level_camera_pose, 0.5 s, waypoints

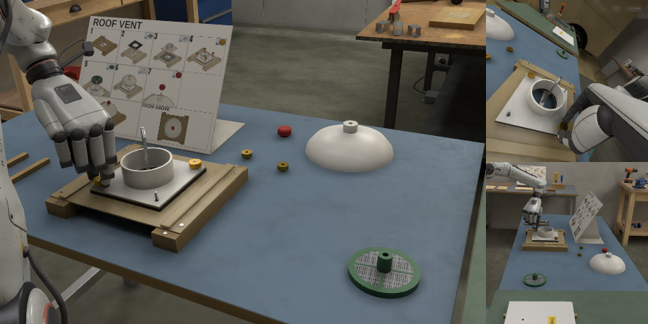R -295 455 824, 0 100 0, 72 0 -69, 7, tips 21 47 176, 22 86 179, 9 63 99, -14 59 88, -31 58 79. Base. Camera 526, -2 47 88, 100 4 0
R426614456500600500572500431007t500500500i500500500m500500500r500500500l500500500 B500500500

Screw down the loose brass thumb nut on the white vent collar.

R426614456500600500572500431010t488499499i513501499m500500499
